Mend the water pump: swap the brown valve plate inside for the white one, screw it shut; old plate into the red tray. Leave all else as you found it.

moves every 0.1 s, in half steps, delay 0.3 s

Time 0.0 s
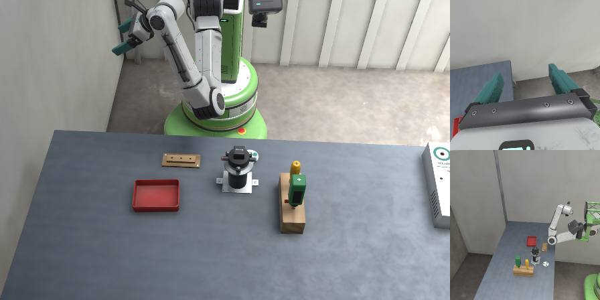C552 R414786584423563511507492599094e489820546

hold
R499498498
R498490494502498503500
R496476486506494506500
R494460476511488510500
R494442466514484515500
R495424456518482520500e496480493
R498406446521478525500e492478491
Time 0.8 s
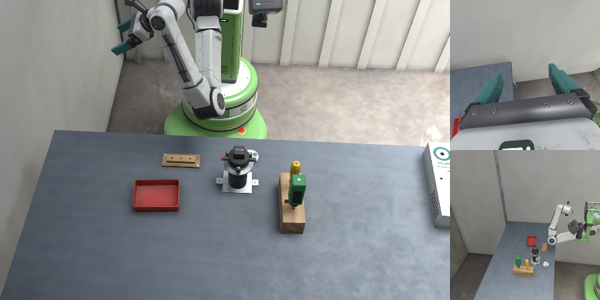C552 R414784582421561510506490599094e489819546

R503390438527476530500e493472490
R513374432532476534500e500468488
R524360424536476541500e496464491
R542346418541478545500e493462490
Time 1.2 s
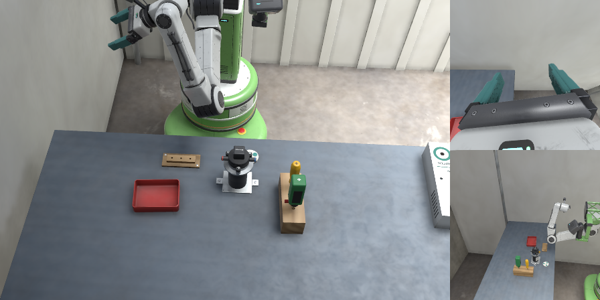C552 R413769573413549506495478597094e488815544

R560336413545480550500e493458490
R579330412548484555500e496456491
R600328413551488560500e495454492
R623332410553494563500e497454492
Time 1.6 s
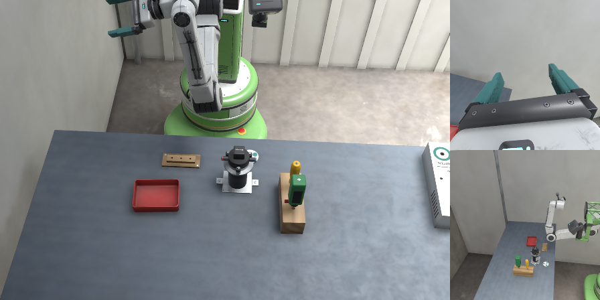C552 R416744560404527501489455588094e487807542

R642342407556500566500e498452494
R658356406558508570500e492456496
R670374405559516571500e491454497
R676396404557524573500e489454498
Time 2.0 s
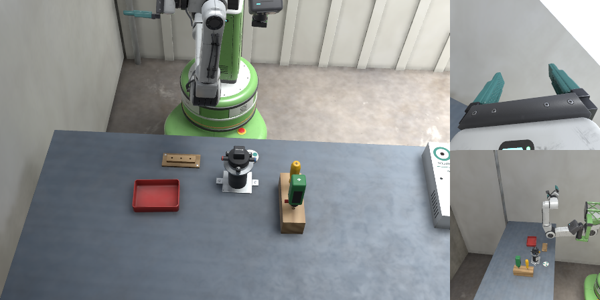C552 R438705539402483494509422562094e487797540

R677418401554532572500
R670442398553538570500
R658466394549544568500
R641484393546548566500e473446503
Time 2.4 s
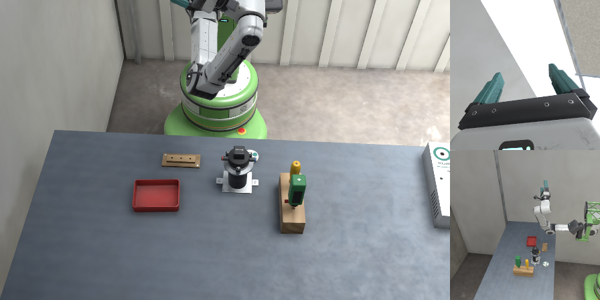C552 R473678519420442488555419523094e486786539

R618500392542552564500e463444505
R591512395538556561500e474456505
R572522395535556556500e484466505
R548524402530556552500e484468505
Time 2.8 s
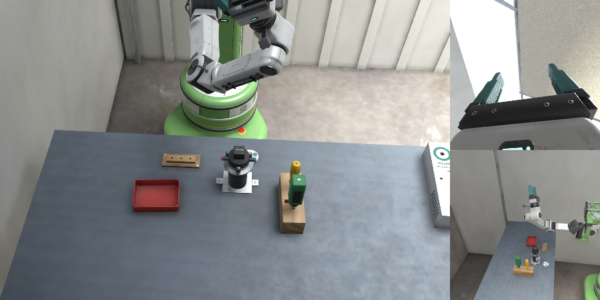C552 R506670497450415482586454476094e486778539

R525524410525556548500e484470505
R509524415521554543500e487474506
R494520425518550538500e487474506
R483514437515546533500e487478506
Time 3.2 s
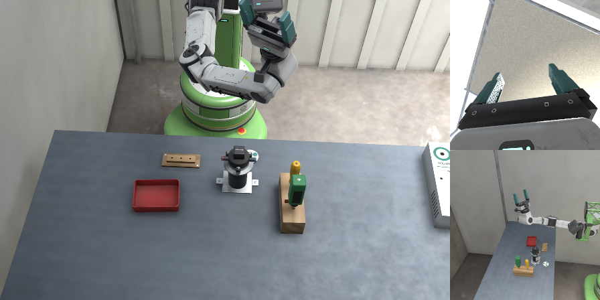C552 R521674476478406475576499436094e482769541

R478510448511540528500e488482508
R477506458510534522500e492484505
R476504468508528519500
R480502477504522514500
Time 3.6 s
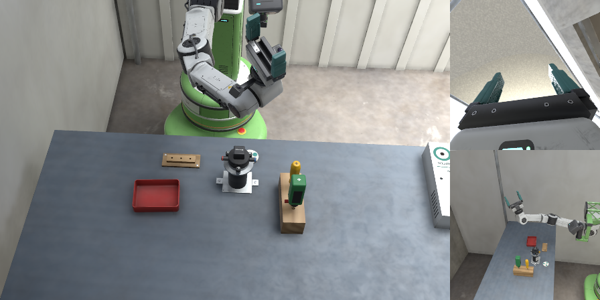C552 R521678460494405468544526414094e480764542

R486500485504514509500
R496500493
R496500498501502502500
hold
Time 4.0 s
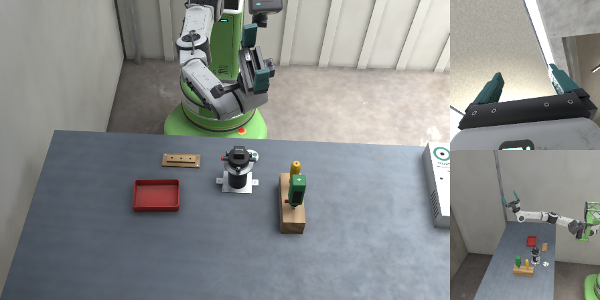C552 R516679452500407464521535409094e479761542

hold
R501498502
hold
hold
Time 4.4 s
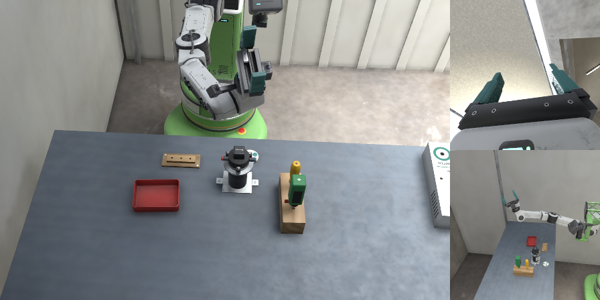C552 R515680451501407463517537409094e478761543

R501498502
hold
R501498502
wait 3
R502500499502500499500
R506500494504498499500
R512500490508496502500
R516500485512494504500
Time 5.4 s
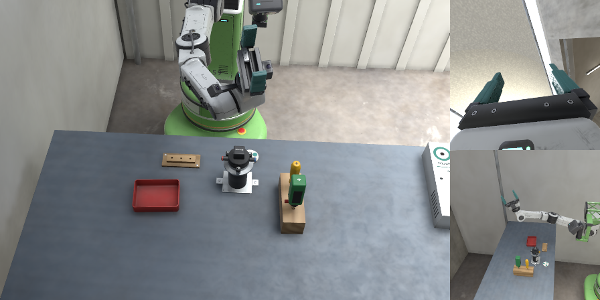C552 R515679452501407463517537409094e478760543

R523502480515494505500
R530506476520492506500
R538508475524488508500
R543510474527486509500
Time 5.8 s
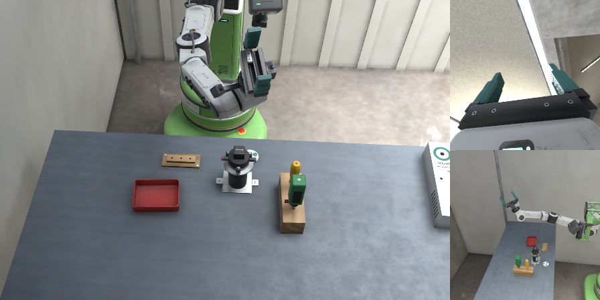C552 R518680449503410456519543412094e479760543

R550514474528484510500
R560518478530482514500
R567522482533478514500e501496502
R573526488534476516500e503498501
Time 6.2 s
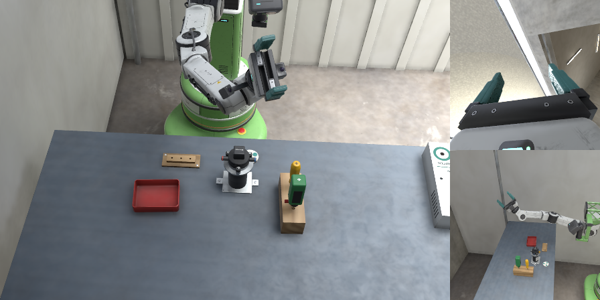C552 R527682443512420442524559423094e479759543

R580534495535474520500e503496501
R584538507535472525500e500494500
R581546514535472527500e497492502
R573560517534476533500e493490504
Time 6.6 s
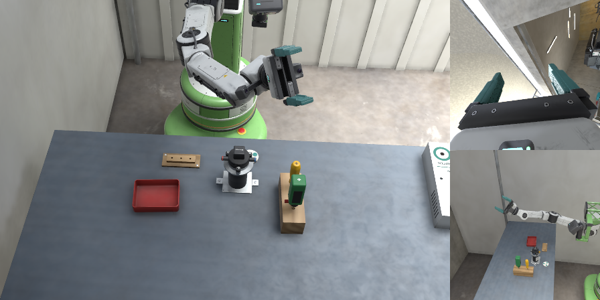C552 R541687440531438428527578444094e480758543

R558580515531480544500e486492504
R542606513529484555500e481494503
R524634508527488563500
R508654509528490568500
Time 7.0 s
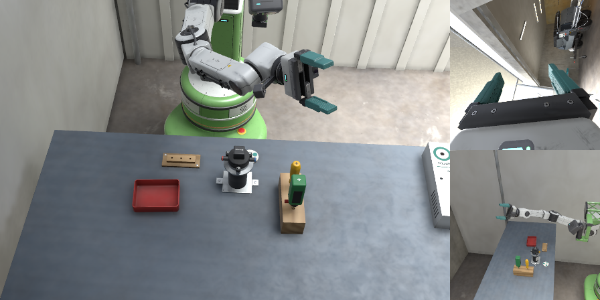C552 R557698442555466424516594469094e479756544

R489660512531488568500
R471660521531488568500
R456656531531488566500
R444648539533486565500
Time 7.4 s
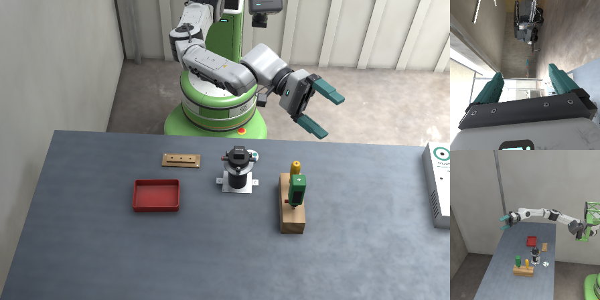C552 R562723444567504426479597486094e474755545

R431638545535486561500
R423626550535486556500e482502502
R415612556535488554500e482502502
R414598559535488549500
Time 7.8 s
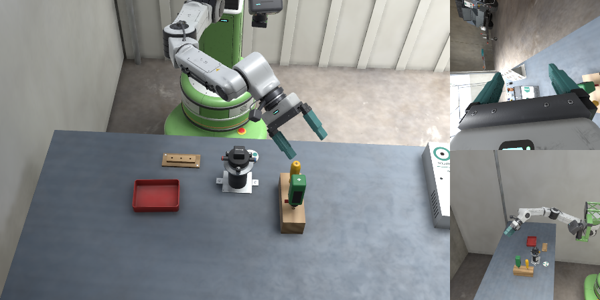C552 R552759451558556440433574504094e469754546

R414582562534488545500
R415568560534490540500
R421554559531490537500
R429542556528492532500
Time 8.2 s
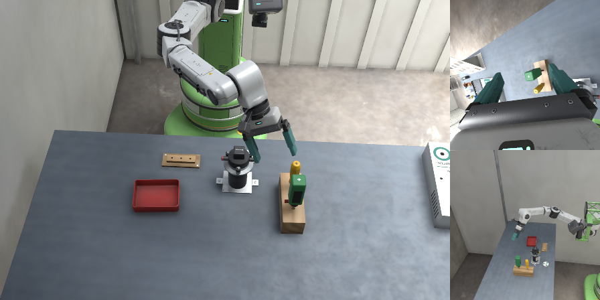C552 R534782462536585462410543511094e464754547

R436534549528492527500
R443526545524494522500
R453518538519496518500e494504499
R462512530515496516500
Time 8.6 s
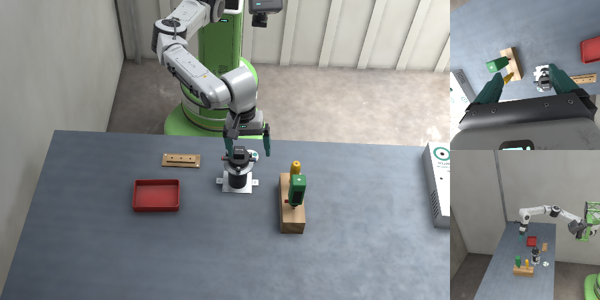C552 R518793474514598484402516511094e461753548

R474508522512498511500
R484504515507498507500
hold
hold
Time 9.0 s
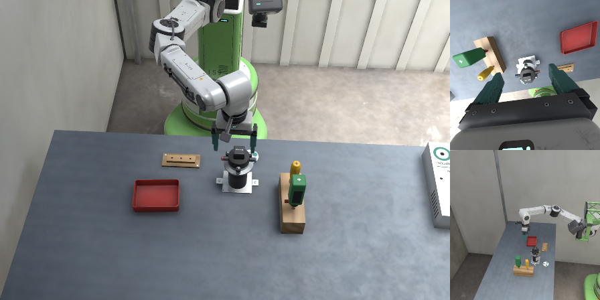C552 R508797482502600498400502509094e459753549

hold
hold
hold
R499500498
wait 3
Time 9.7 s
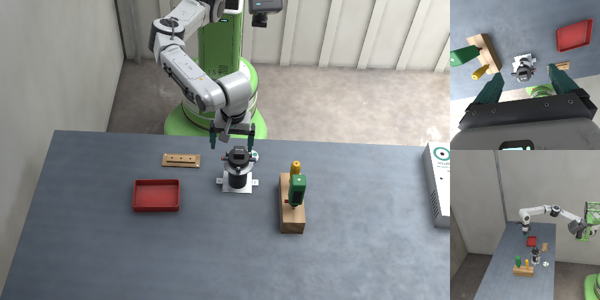C552 R507798483500600500400500508094e459753549

B502504501
B506515505
B512529510
R504500499 B517541514
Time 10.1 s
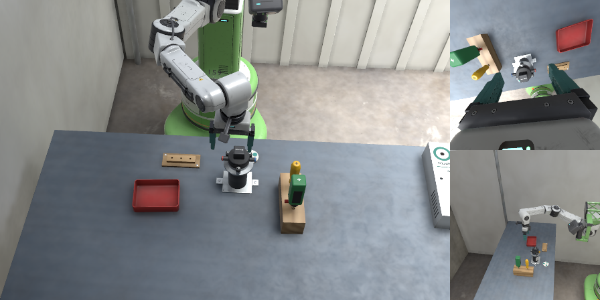C552 R507798483500600500400500508094e459753549

B520548516
B521550517
B520547517
B517540514
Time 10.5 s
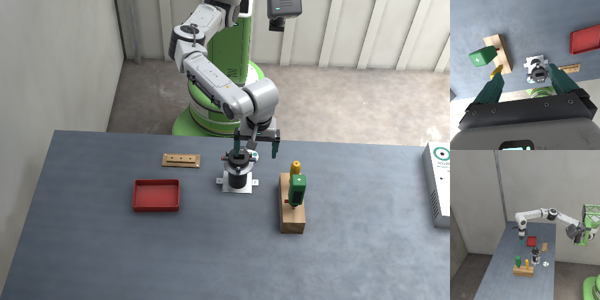C552 R528798476500600500400500505094e474753542

B512529510
B506515505
hold
hold
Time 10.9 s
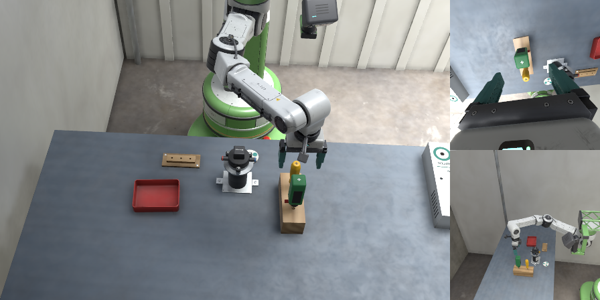C552 R557798467500600500400500501094e502753530

hold
hold
hold
R499502498494500499482
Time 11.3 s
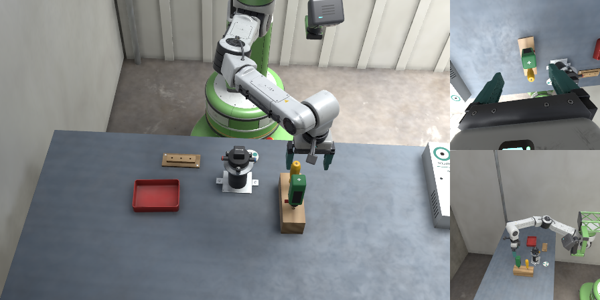C552 R560798467500600500400500500094e507753528

R498508497488500496500
R496514493481500496500
R497524492478500495500
R497540495489502498500
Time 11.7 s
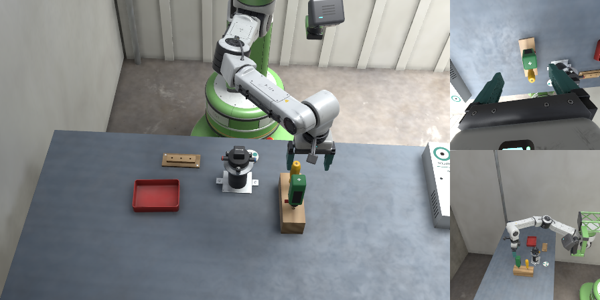C552 R560798466500600497400500500094e506753528

R496552501504502499500
R497544502516500502500
R497526507519500504500
R499518506517500503500
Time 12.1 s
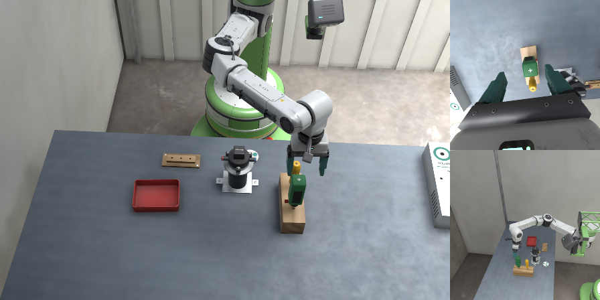C552 R559805465503599487400503501076e499754530

R499516503511500502500
hold
hold
hold
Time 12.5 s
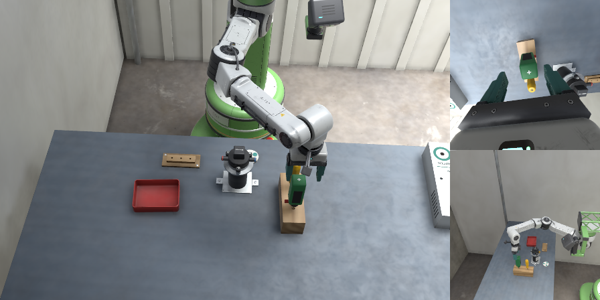C552 R559811466501600499400501501076e502759527

R493504512500502500500
R488510522
R489524519
R495536511
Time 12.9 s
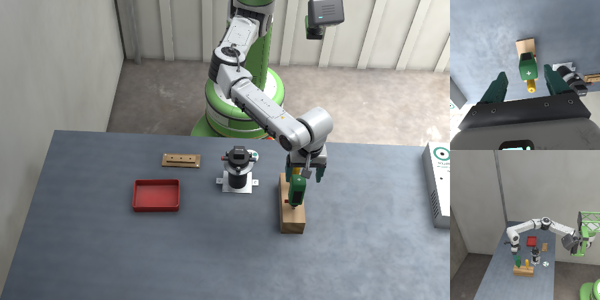C552 R559812466500600500400500501076e503760527

R498542504
R500538500
R500532500
R500526500
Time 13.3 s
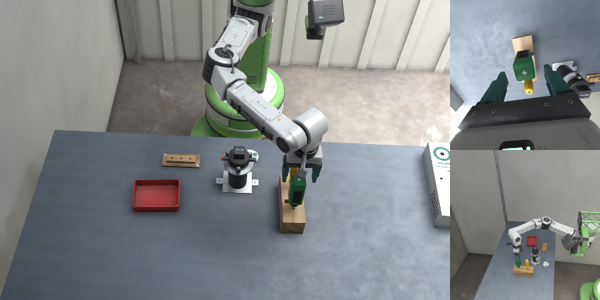C552 R557817469500600500400500502076e499761528

R500514500
hold
hold
R499518503500500500460
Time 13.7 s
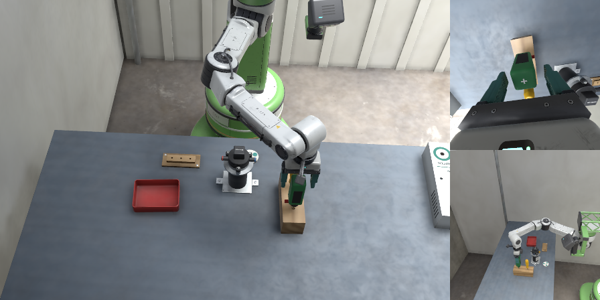C552 R557824469500600500400500502076e498765527

R499536503500500500460
R500542500500500500460
R502532499500500500460
R500518500500500500460
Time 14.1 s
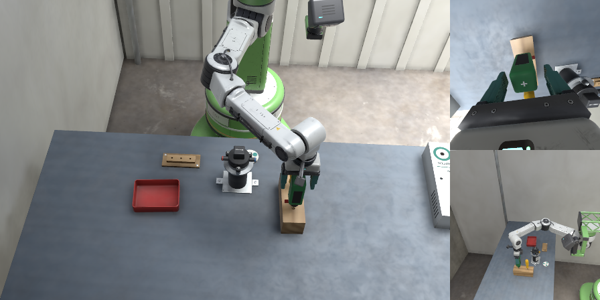C552 R557826469500600500400500502076e498766527

R498506501500500500460
R498498501500500500460
R500498500500500500490
R500498500501500502490
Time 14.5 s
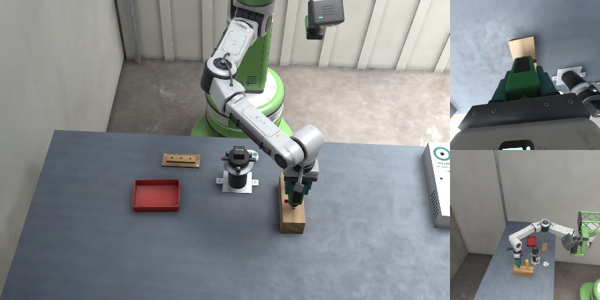C552 R557833469500600500400500502046e497770526

R500498500501500502490
hold
hold
hold
hold
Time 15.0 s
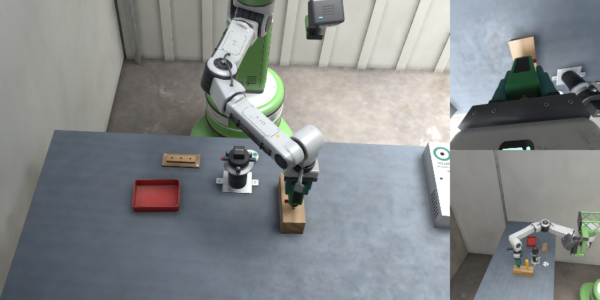C552 R557833469500600500400500502046e498770526

hold
R498480501
R498458501
R498432501498500501500
R500420500
R501408502500496500500
R501400504500492500500
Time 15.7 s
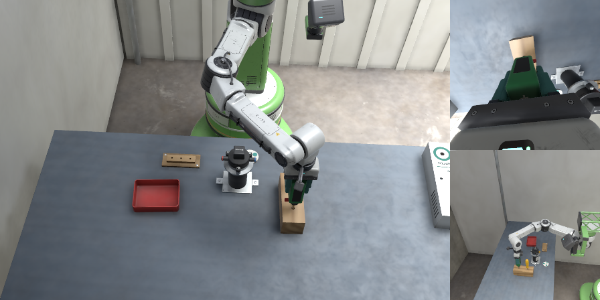C552 R557829469500600501400500502046e498768527

R497394509500486500500
R492392517500482500500
R484396530500480500500
R477404546500480500500
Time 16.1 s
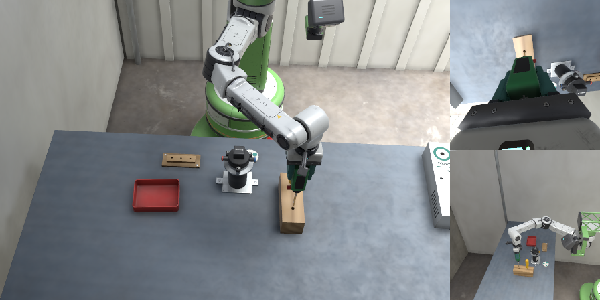C552 R556811469500600500400500499046e499759528

R467426567500480500500
R458452582500478500500
R452480591500478500500
R451504597502480499500
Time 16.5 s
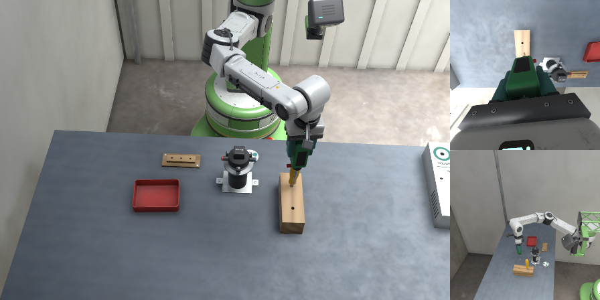C552 R553790475500600500401500485046e497748533

R453524596502480499500
R454538590502480499500
R461544578503482501500
R466544565502484499500
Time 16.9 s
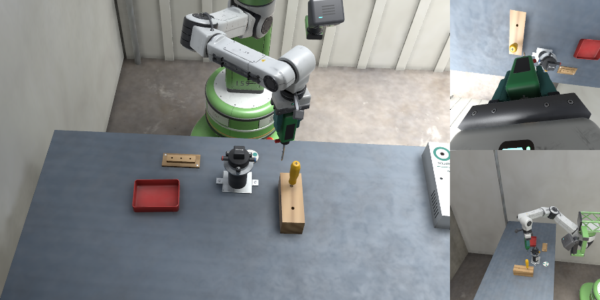C552 R544784494500600499405500470046e481743544

R477536546500488500500
R485528529500492500500
R494514513
hold
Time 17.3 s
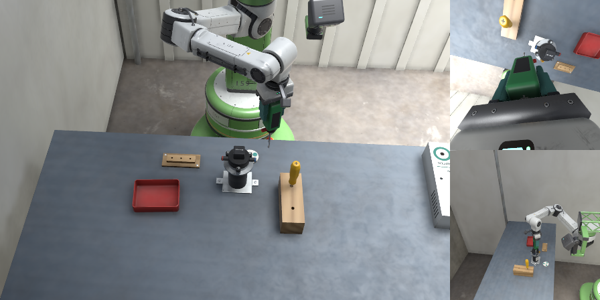C552 R536793510500600500409500458046e466747553

R501498502
hold
hold
R501516502
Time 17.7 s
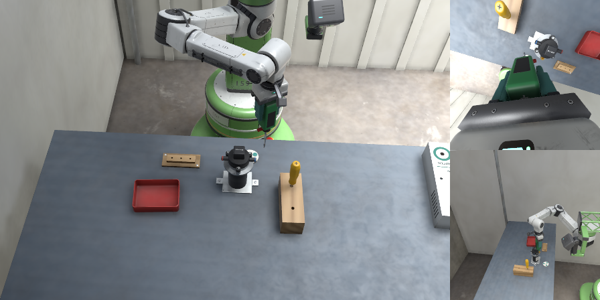C552 R534797514500600500411500454046e463749555

R499538503
R496562505
R496578508500498500500
R497584507
R499582506
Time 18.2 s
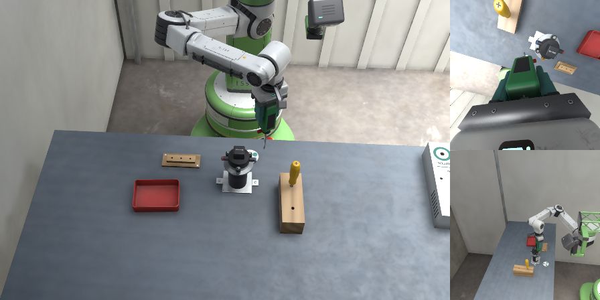C552 R534801514500600500411500454046e462751555

R499576503
R498568501
R491546497
R484524494
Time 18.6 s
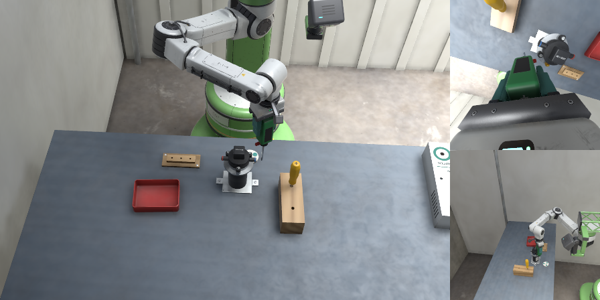C552 R533819516500600500411500454046e460760553

R482506490
R485500491
R489496495
hold
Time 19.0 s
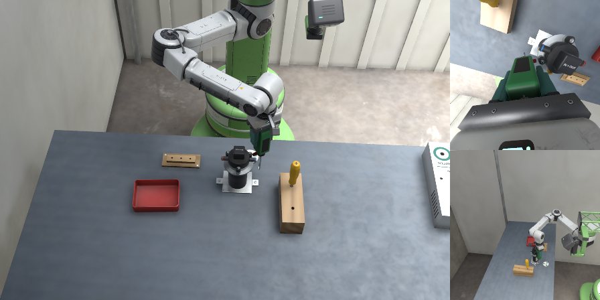C552 R532830515500600500411500453046e459766553

hold
hold
R514490507
R526478514
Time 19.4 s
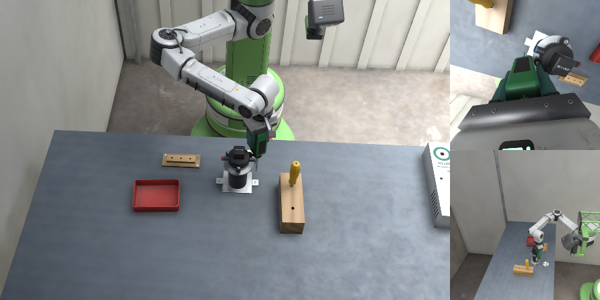C552 R529830514500600500411500454046e457766554

R520448513
R506418506
R500396500
R499388498
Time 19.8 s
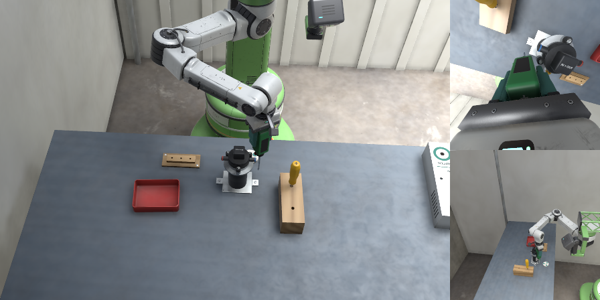C552 R532828515500600500411500453046e459765553

R495386496500504500500e507454514
R485394491500506500500e507458517
R461430480500516500500e494472523
R444472472500522500500e483490525
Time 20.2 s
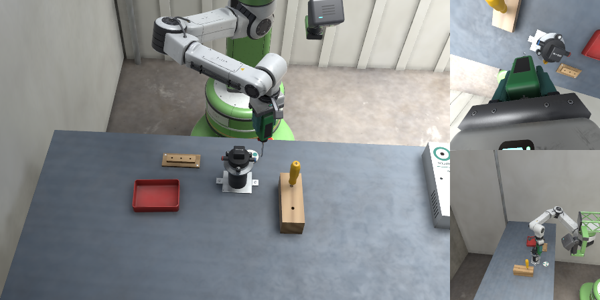C552 R533808516500600500411500454046e460754555

R453508476500520500500e480508518
R475526488500510500500e488514508
R492528496
R497524499
